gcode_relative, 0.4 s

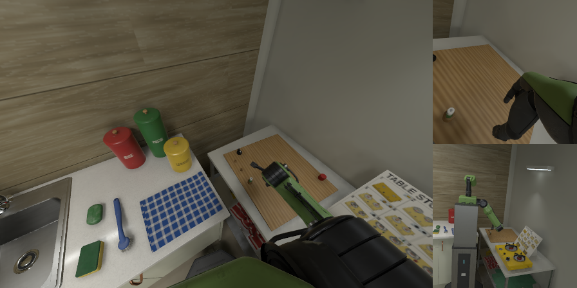R 355 -375 996, 0 0 -100, 41 -91 0, 32, tips 15 14 125, 16 79 126, 7 44 74, -10 40 66. Base. Head -18 48. Camera 125 -25 1614, 64 -21 -74, -31 -95 0

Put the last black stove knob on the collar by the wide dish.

G91 G1 X21.8 Y1.9 Z0.0 A0.0 B0.0 C4.0 S31.3
M100 (thumb) -0.1 1.1 0.0
